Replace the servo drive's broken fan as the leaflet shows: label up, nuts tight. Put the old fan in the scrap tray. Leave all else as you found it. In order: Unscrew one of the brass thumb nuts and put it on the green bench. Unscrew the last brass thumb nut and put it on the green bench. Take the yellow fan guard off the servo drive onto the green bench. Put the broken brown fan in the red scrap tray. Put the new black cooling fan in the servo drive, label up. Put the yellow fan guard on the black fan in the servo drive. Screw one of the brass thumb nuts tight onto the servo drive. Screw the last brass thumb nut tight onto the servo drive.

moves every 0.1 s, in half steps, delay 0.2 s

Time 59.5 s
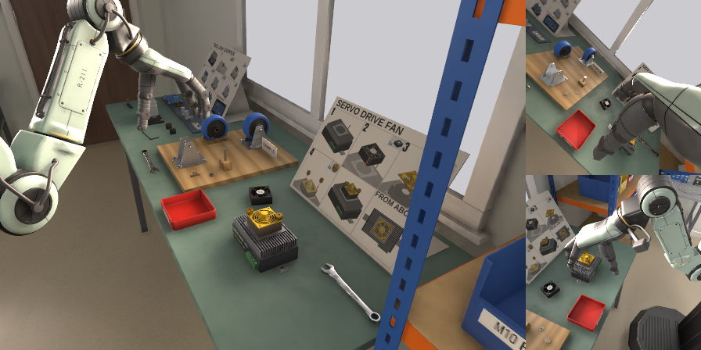C530 R448574445500600500576500565115t519487648i527625649m505626650r484626645e402578368

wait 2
Ri501500500m501500500r500488501
Ri502500500m502500500r500451492
Ri503500500m502500500r502429465
Rm502500500r503439437
Rr503471444
hold
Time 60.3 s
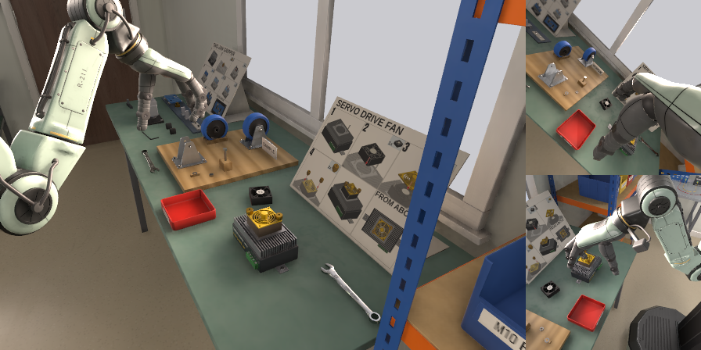C530 R448574445500600500576500565115t519487648i529625649m507626650r483578637e402578368

Rr500500491
Ri500499500
R509504495500498500500t500504501i500494501m500496500
R522508489500496500500t500507501i500491501m500493500
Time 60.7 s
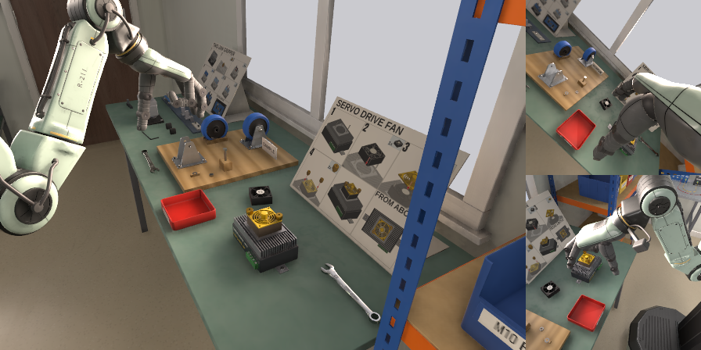C530 R448574445500600500576500565115t519487647i530625649m508626650r486549581e402578368

R541514480500494500500t500510501i500489500m500490500
R559520473500492500500t500510500i500489500m500489500
R569526467500488500500t500510500i500489500m500489500
R576530463500486500500t500511500i500490500m500489500
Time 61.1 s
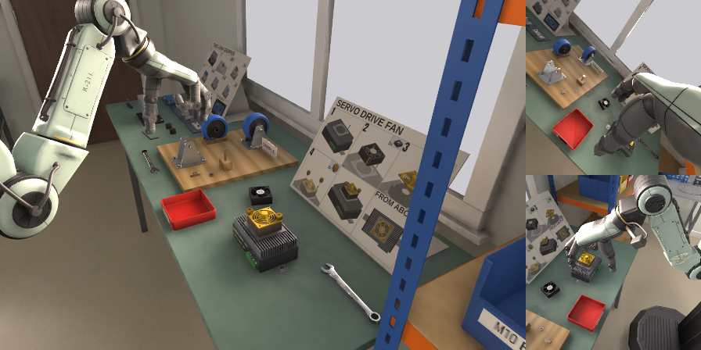C530 R452575442500600500575500567104t520494649i530615650m508619650r487548580e403579365

R582530460502488499500t500511500i500489500m500489500
R582530460502488499500t500512500i501489500m500489500
R579532460500488500500t500511500i501489500m500489500
R579534460500488500500t500510500i500489500m500489500
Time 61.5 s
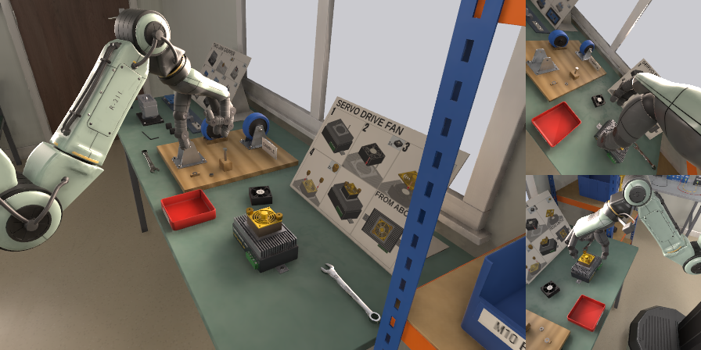C530 R472583433500600500567500574074t520509649i530600650m508603650r487548580e409579359

R579538463500488497500t500510500i500489500m500489500
R578542464500490497500t500509500i500489500m500489500
R573546465502492499500t500509500i500489500m500489500
R569552467502494499500t500510500i500494500m500489500
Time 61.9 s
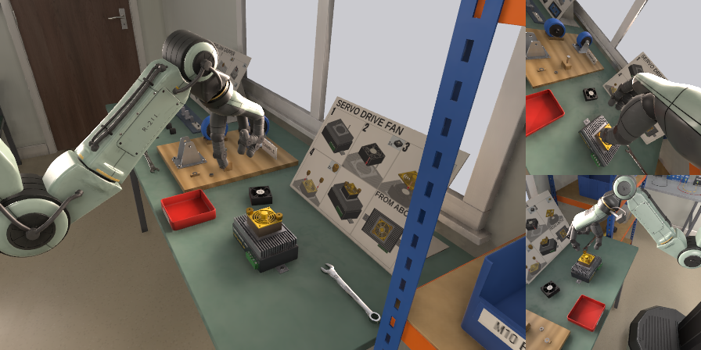C530 R489591425499600500559500581047t520521649i531586650m508590650r487548580e415578357

R559554470499494498500t500510500i500496500m500495500
R548550476t500504500m500496500
R535544483t500504500
R524536487t500503499i499497499m500497499r500500499
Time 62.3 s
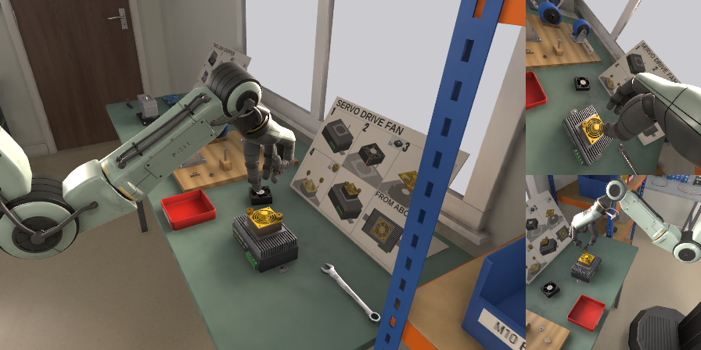C530 R502601418499600500555501584028t520531649i531578650m508579650r487548580e420577355

R516524491t501511497i499494498m500494498r500500496
R510514496502500499500t500501500i500501500m501500500r500500499
R504508499i500502501m500502501r500500501
hold
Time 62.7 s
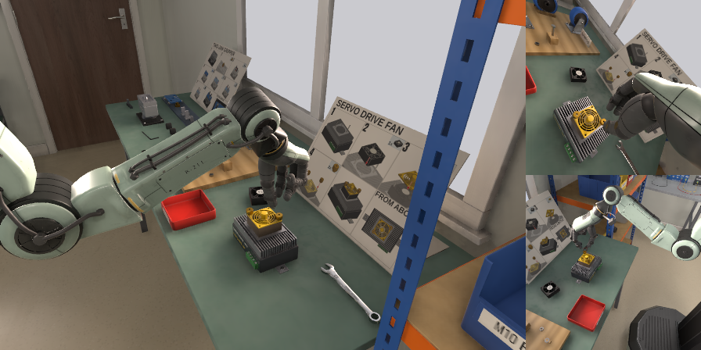C530 R509609415499600500555500584015t520539647i530573649m508574649r487549578e422576354

Ri500501500
hold
Rt500501500i500499500m500499500
R500510500t500503500
R498526501t501509498i500495499m500495498r500500498
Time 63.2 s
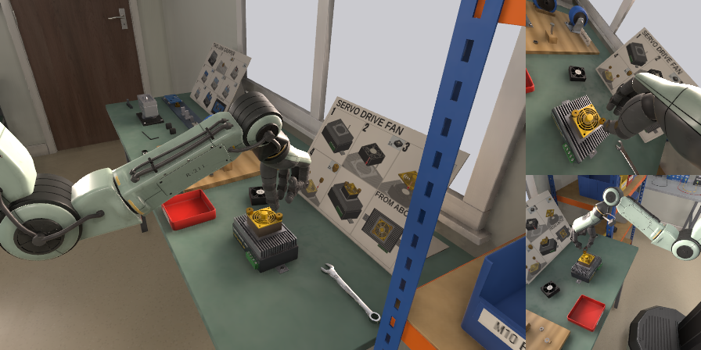C530 R509610415500600500555500584022t520536649i530577650m508577650r487549580e421577354

R497536500t500503499i500498499m500498499r500500499
R497536500t499498500i501500500m501500500r500500501
R499530498t499495501i500502501m500502501r500500501
R500520500m500501501
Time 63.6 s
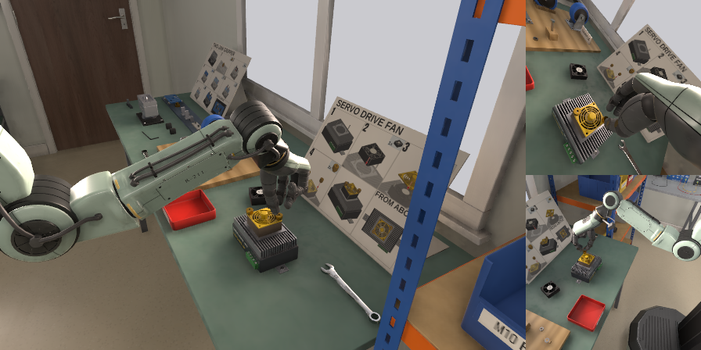C530 R509616415499600500555500584013t520541648i530573649m508574649r487549579e420577353

R500508500
R500502500
hold
hold
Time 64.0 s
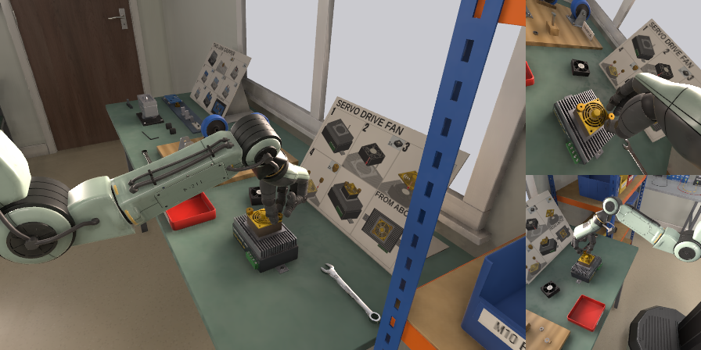C530 R509620415500600500555500584019t519537648i530575650m508575650r487549580e419577353

R496500517
R495500528
R515500508499500498500
R537500478t500502500
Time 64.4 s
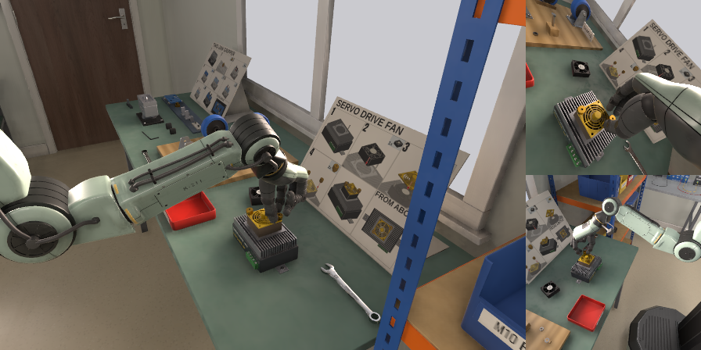C530 R508620417500600500555500584020t519536649i530575650m508575650r487549580e419577353

R530500455
R503500455t497506499
R457500490t499502500
R430498532
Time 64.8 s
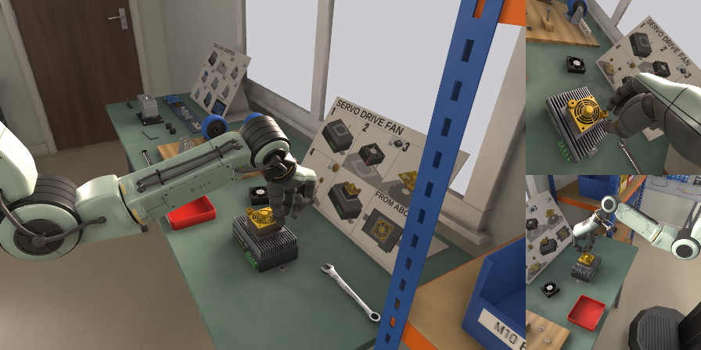C530 R513620412500600500555500584020t520536649i530575650m508575650r487549580e422576353

R460502545i500494498
R512504538t500499500
R548500506m500497499
R551500477
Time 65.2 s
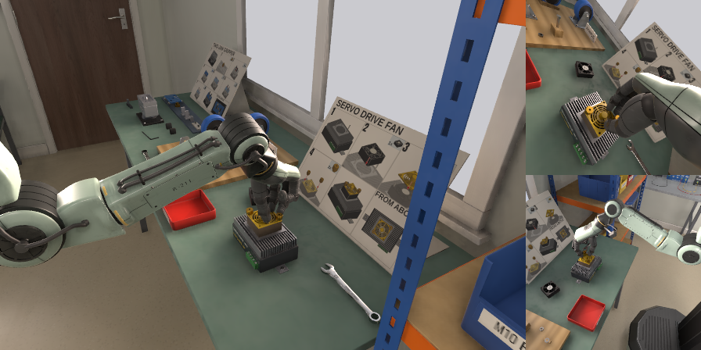C530 R505620417501600500555500584019t519537649i530575650m508576650r487549580e416579352

R530500455t497502499
R500500455t495506499
R458500491t499502500
R433500532
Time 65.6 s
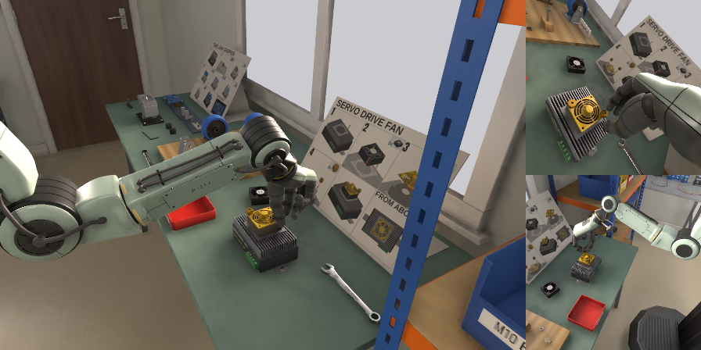C530 R513620412500600500555500584020t520536649i530575649m508575650r487549580e422576353

R462502544t501500500i500494499
R512502538
R545500509
R550500478
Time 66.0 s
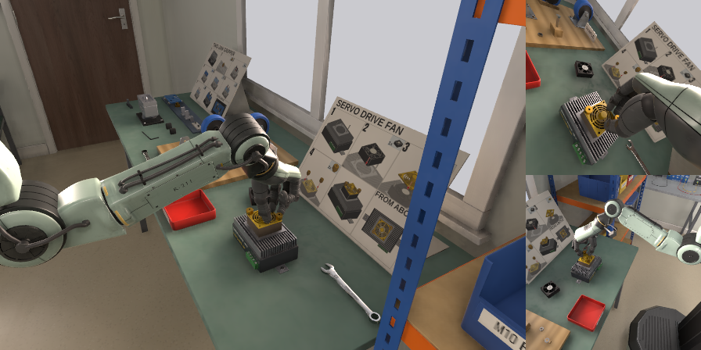C530 R506620417501600500555500584019t519537649i531575650m508576650r487549580e416578352

R530500455
R502500453t493505498
R457500490t498502499
R431500533
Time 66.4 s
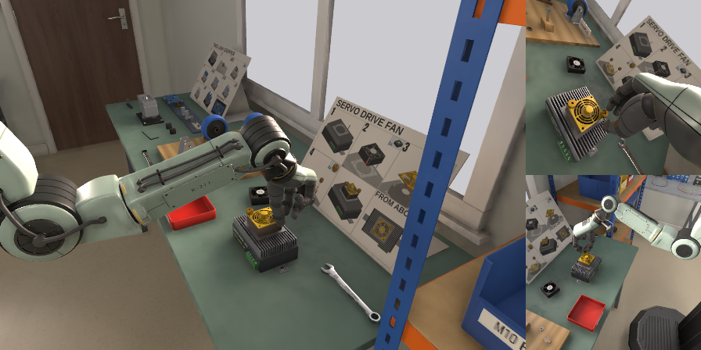C530 R513620412500600500555500584019t520536649i531575650m508575650r487549580e422576353

R461502547t501500500
R512502538
R546500507
R550500478
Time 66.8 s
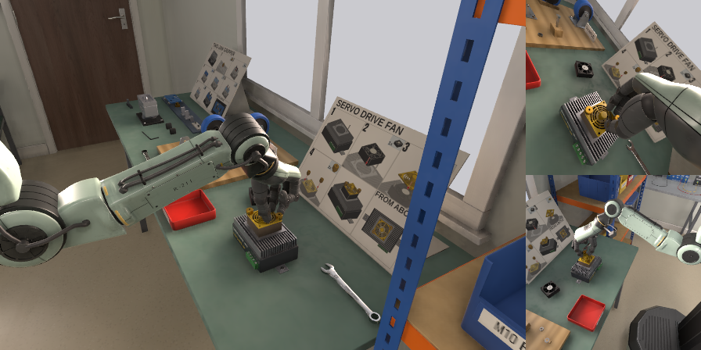C530 R506620417501600500555500584019t519537648i531575650m508576650r487549580e416578352

R530500455
R502500453t494506499
R457500490t498502500
R431498533t499500500
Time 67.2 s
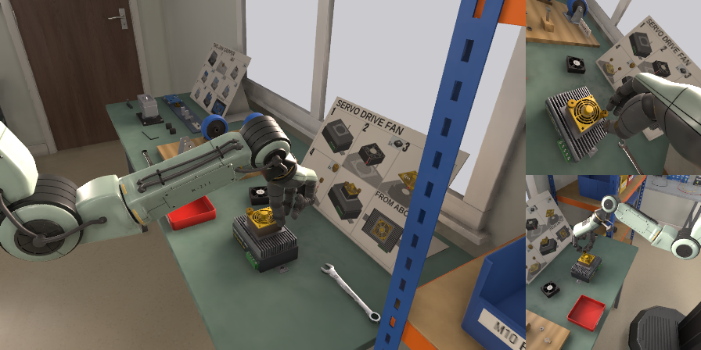C530 R513620412500600500555500584019t520536649i531575650m508575650r487549580e422576353

R461502547t501499500
R512504538
R546500507
R550500478
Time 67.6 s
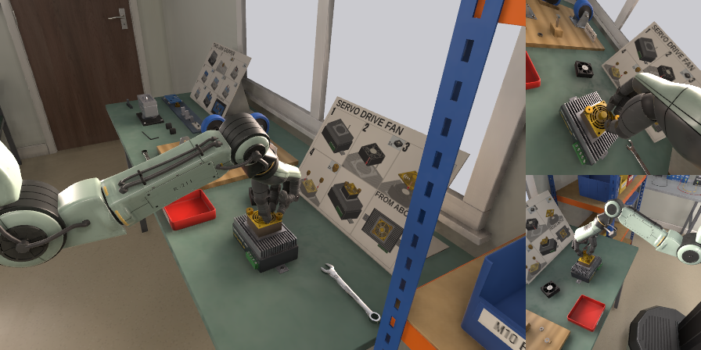C530 R507620418501600500555500584019t519537648i531575650m508575650r487549580e418578354

R530498455
R500498455t495506499
R455500491t499502500
R431500533
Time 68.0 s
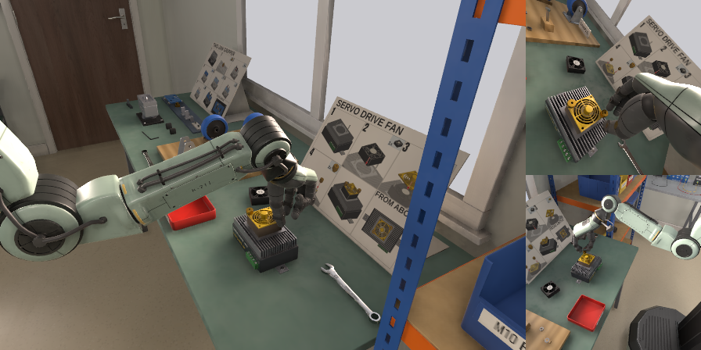C530 R513620412500600500555500584020t520536649i531575650m508575650r487549580e422576353

R463504546
R512504538
R546500507
R550500478
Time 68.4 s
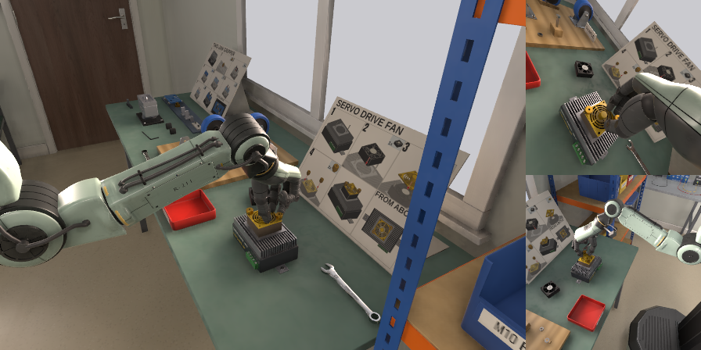C530 R506620417501600500555500584019t519537649i531575650m508576650r487549580e416578352

R530500455
R500500455t494506499
R455500491t499502499
R431498531
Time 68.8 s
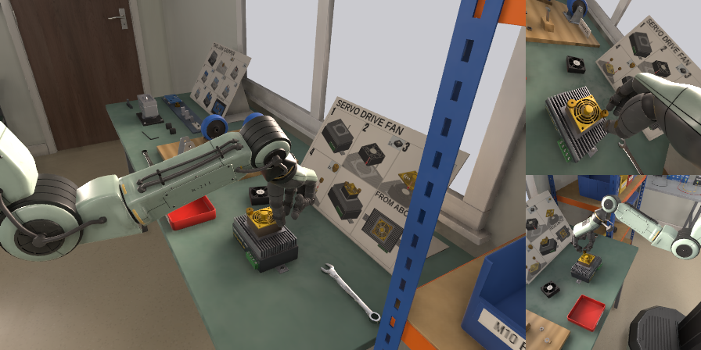C530 R513620411500600500555500584019t519537649i531575650m508575650r487549580e421577352

R467502529
R515504511t500499500
R528502499m500495498
Rm500497499
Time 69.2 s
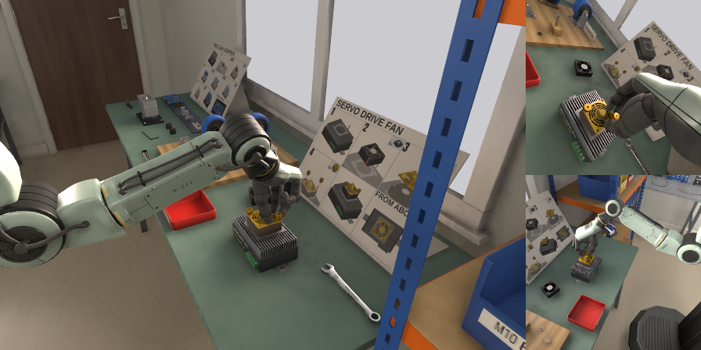C530 R506620415501600500555500584020t519538648i531575650m508578651r487549580e416579352

Rm501500500
hold
Rm500501500
hold
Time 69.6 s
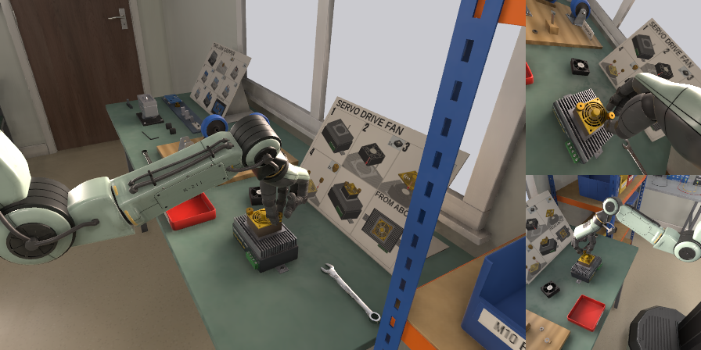C530 R509620415500600500555500584019t519537648i531575650m509575650r487549580e419577353

R499500508
R494500524
R504500520
R529500493
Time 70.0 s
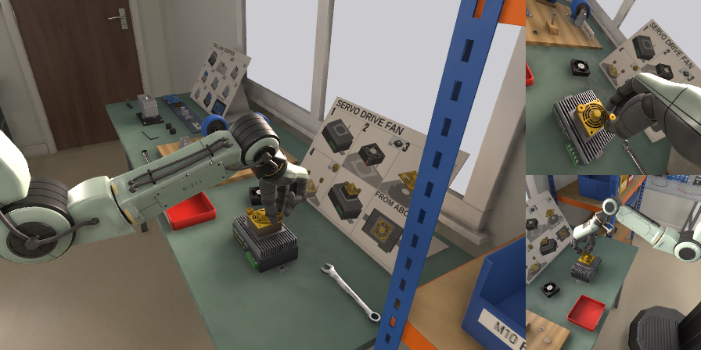C530 R508620417500600500555500584020t519536649i531575650m508575650r487549580e419577354

R535500467t500503500
R522500449t497506499
R481500469
R435500514t500501500
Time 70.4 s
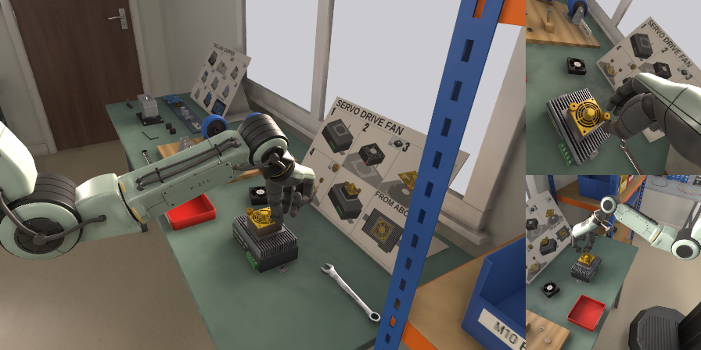C530 R513620413500600500555500584020t520536649i531575650m508575650r487549580e422576354

R439500543
R490502543t500499500i500495499
R533504522i500499500m500495499
R554500492
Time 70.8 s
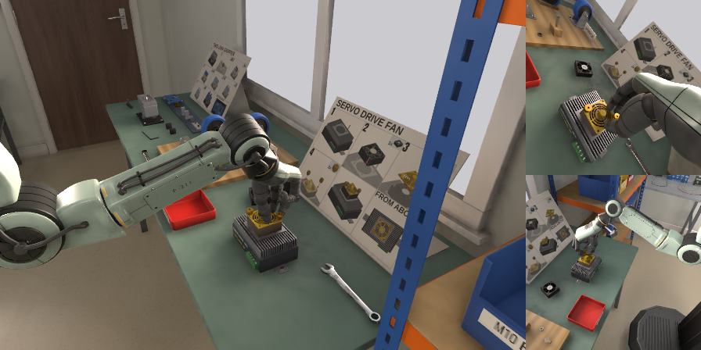C530 R505620417501600500555500584019t520537649i531575650m508576650r487549580e417578353

R541500465
R519498449t494505499
R478500472
R437500515
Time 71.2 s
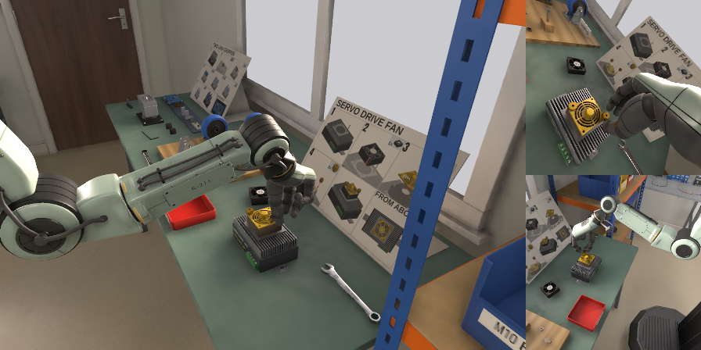C530 R513620413500600500555500584021t520535649i531575650m508575650r487549580e422576354

R440502541
R490502543
R531504523
R552500492
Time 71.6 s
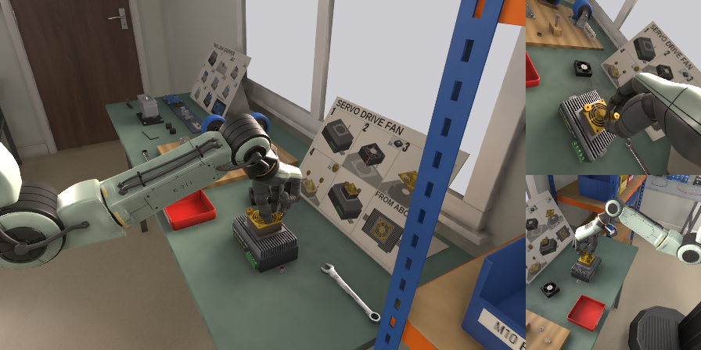C530 R505620416501600500555500584020t519537648i531575650m508578651r487549580e416579352

R541500465
R520500450
R478500472
R434500515
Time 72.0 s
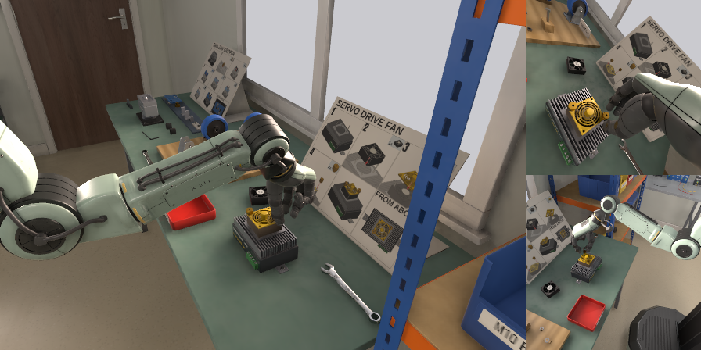C530 R513620411500600500555500584019t519536649i531575650m508575650r487549580e422577353

R440500544
R493502543
R534502521
R553500491
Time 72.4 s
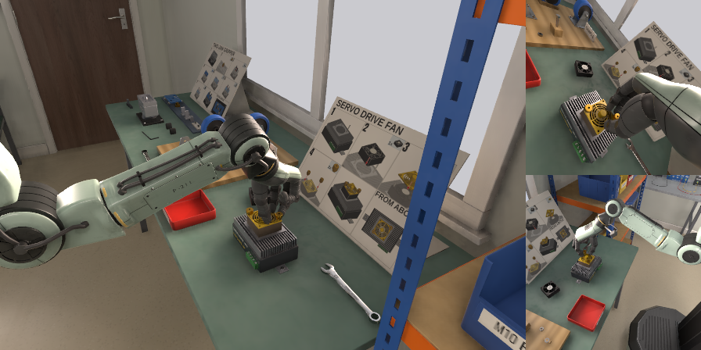C530 R505620416501600500555500584020t519537649i531575650m508577651r487549580e415579352

R539500466
R516500452
R476500473
R437498515
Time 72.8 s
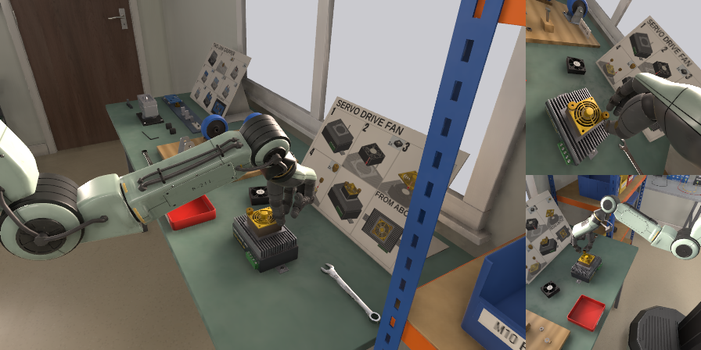C530 R513620411500600500555500584019t519537649i531575650m508575650r487549580e422577353

R443500541
R493502543
R532502522
R552500492
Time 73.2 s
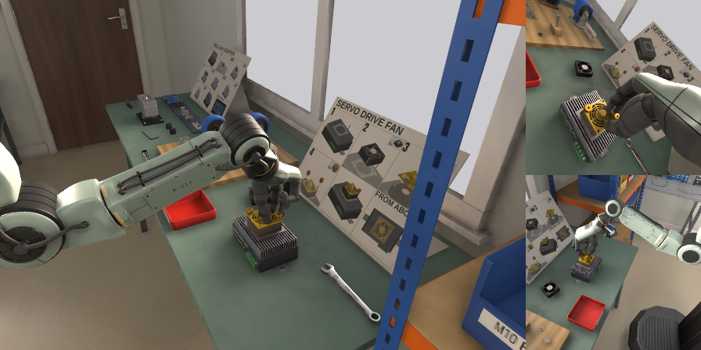C530 R505620416501600500555500584020t519537649i531575650m508577651r487549580e415579352

R541500465
R518500450
R478500472
R435500517
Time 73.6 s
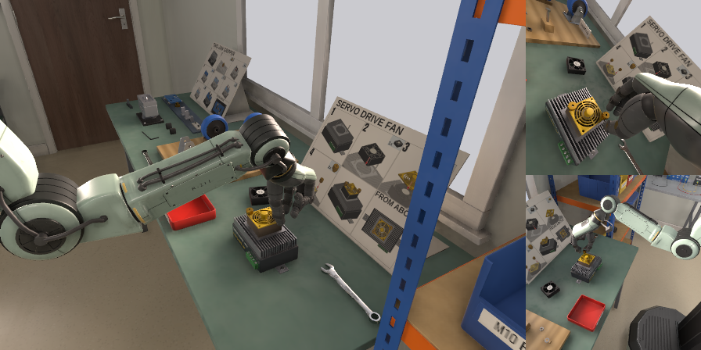C530 R513620413500600500555500584020t519536649i531575650m508575650r487549580e422576354

R444500533
R500498518
R528498502
R524496497m500495498
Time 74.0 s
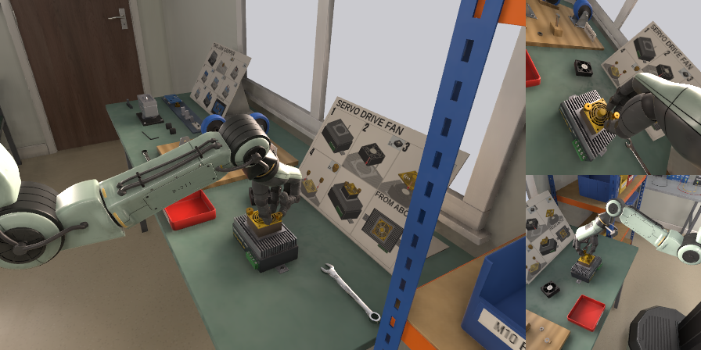C530 R506619415501600500555500584020t519537649i531575650m508578651r487549580e417578352

Rm500499499
hold
Rm500501501
hold
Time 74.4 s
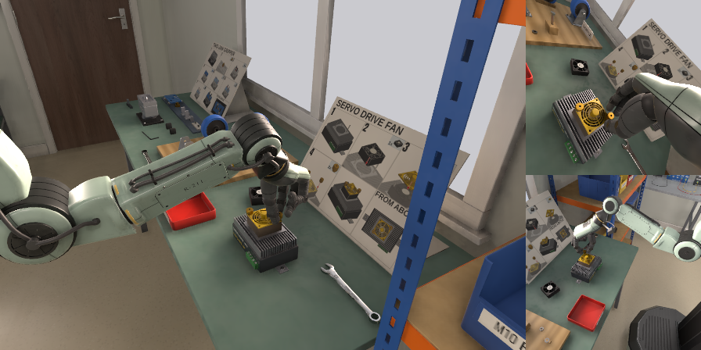C530 R509619415500600500555500584018t519537648i531575650m508574649r487549580e419577353

R500502503
R496504517
R495504525
R517502507
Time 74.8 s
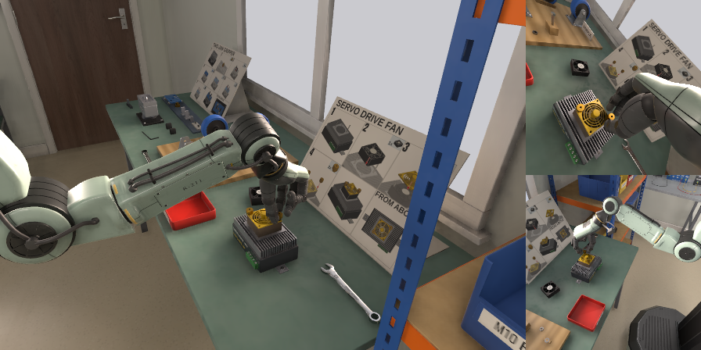C530 R509619415500600500555500584019t519537648i531575650m508575650r487549580e419577353

R535500480t501502500
R529500457
R505500454t498506499
R457500490t499502500
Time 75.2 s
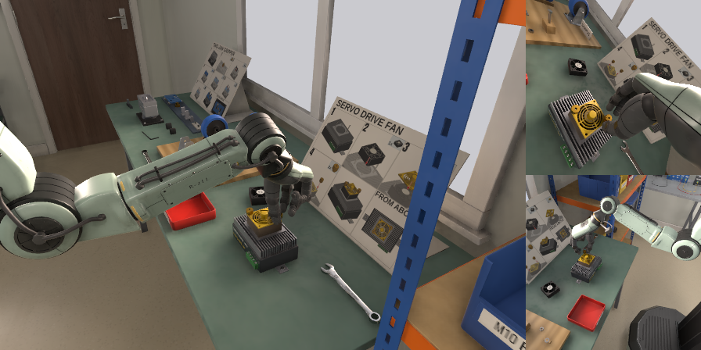C530 R513619415500600500555500584021t520534649i531575650m508575650r487549580e422576354

R430498532
R460502545t500499500
R509504540
R546502507
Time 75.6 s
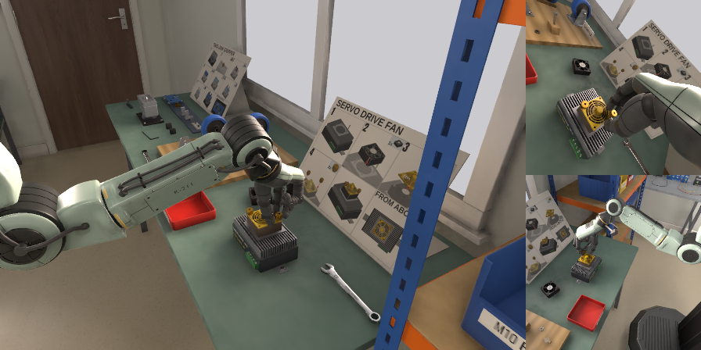C530 R505619415501600500555499583021t519538649i531576650m507580652r487549580e416579351

R551500477
R532498454t496502499
R503500455t495506499
R457502493t499502500
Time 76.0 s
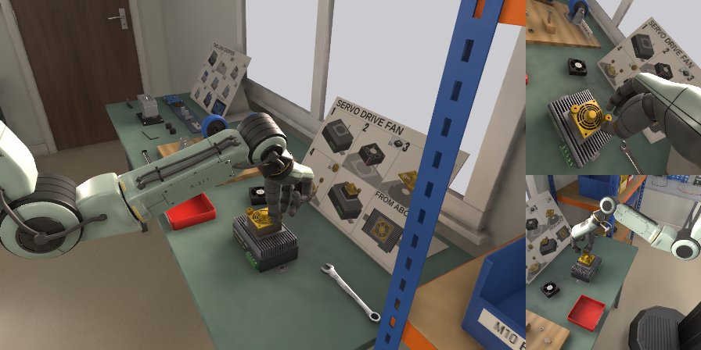C530 R513620414500600500555500584022t521534649i531575650m508575650r487549580e422576354

R430500532
R462502544
R510502539m501496498
R545500509
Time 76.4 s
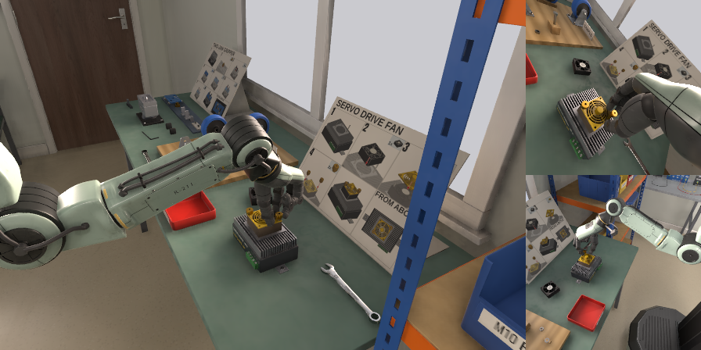C530 R505619415501600500555499583022t519537649i531576650m507581652r487549580e416579351

R550500478
R533500456
R503500455t494506498
R455500491t499502499
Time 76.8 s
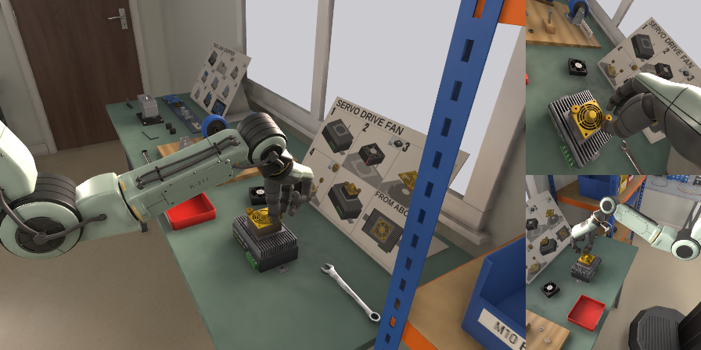C530 R513620413500600500555500584020t520536649i531575650m508575650r487549580e422576353

R430498529
R465500527t501499500
R513498515i500497499
R527498500i500499500m501494498
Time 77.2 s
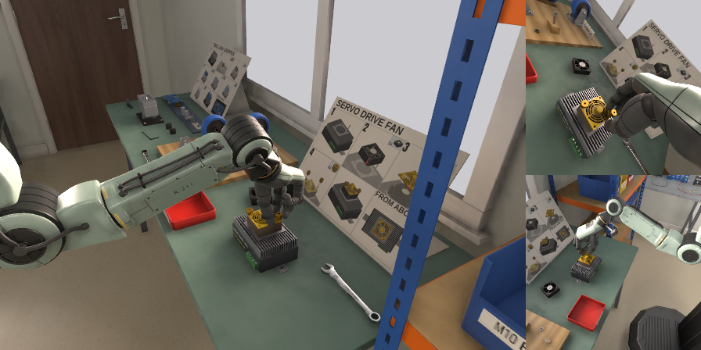C530 R506619414501600500555499583022t519538648i531576650m507581651r487549580e416579351

hold
R503500500i500501500
hold
Rt500501500i500498500
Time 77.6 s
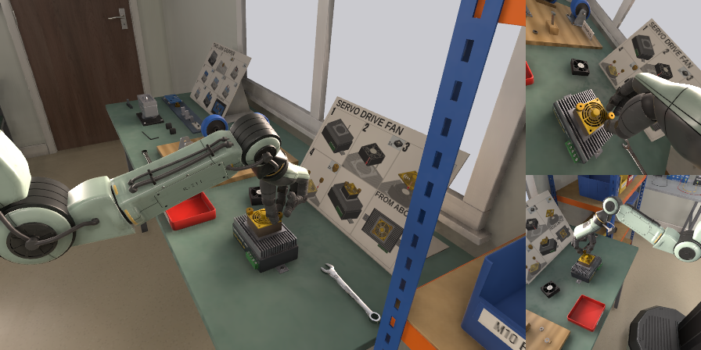C530 R509619415500600500555500584018t519537648i531575650m509575649r487549580e419577353

R500498503t500504500i500496500m499496500
R500498503i500495500
Rt500504500i500495500m500496500
Rt500499500i500495500m500496500
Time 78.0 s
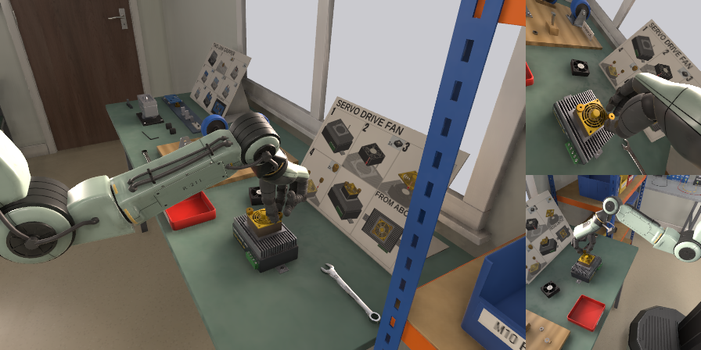C530 R509619415500600500555500584015t519539648i531572650m508573649r487549580e419577353

Ri500495500m500496500
Ri500495500m500496501
Ri500495500m500501500
Rt500504499i499499499m500499499
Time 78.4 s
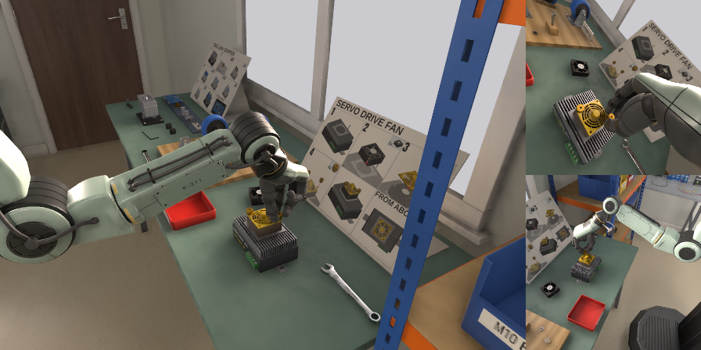C530 R509619415500600500555500584010t519538649i531566650m508568650r487549580e419577353

Rt501508498i499498498m500498498r500500497
Rt501510498i499497498m500495498r500500496
Rt501508499m500496499
Ri499496499r500500497
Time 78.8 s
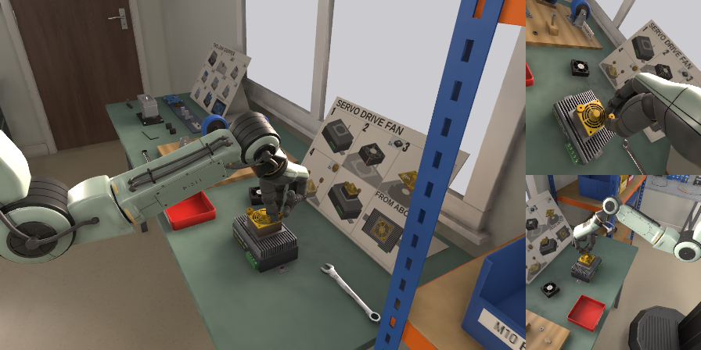C530 R509619415500600500555500584007t520540648i531565649m508568649r487549578e419577353

Rt500507498r500500497
R500500500r500500497
Rm499496498r500501497
Rr500501497
